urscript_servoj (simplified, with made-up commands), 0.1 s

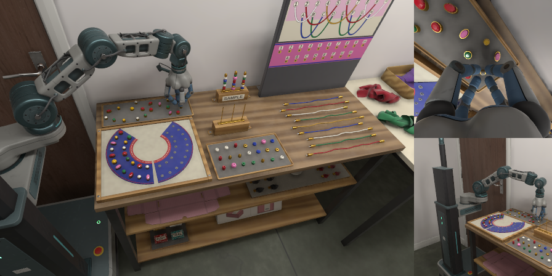R joints 74 -2 52 57 0 71 16, 263 -646 42, 0 0 -100, 3 -100 0, 19, tips 0 -19 158, 19 0 158, 0 19 157, -19 0 158. Torso joints 540. Base. Camera -612 -480 787, 63 -23 -74, -26 -96 7
servoj([1.2979, -0.0417, 0.9094, 0.9983, -0.0042, 1.2341, 0.2845])
rq_move(224)
set_thumb([0.000, -0.019, 0.158])
set_index([0.019, 0.000, 0.158])
set_middle([0.000, 0.019, 0.157])
set_ring([-0.019, 0.000, 0.158])
set_torso([0.540])
set_base([0.000, 0.000, 0.0000])

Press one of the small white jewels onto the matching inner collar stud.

servoj([1.3014, -0.0376, 0.9255, 0.9764, -0.0039, 1.2384, 0.2766])
rq_move(225)
set_middle([0.000, 0.019, 0.158])
set_base([0.000, 0.000, 0.0001])
